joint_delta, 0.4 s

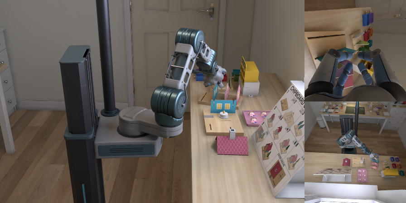R joints 33 -90 32 103 -8 -10 38, 490 445 126, 32 75 -57, 81 10 58, 30, tips 0 -24 158, 24 0 158, 0 25 158, -25 0 157. Torso joints 542. Base. Camera 109 -1387 856, 2 91 -42, 100 -3 -2

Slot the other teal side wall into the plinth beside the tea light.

R499499505501501493500499i500500500m500501500r500500500
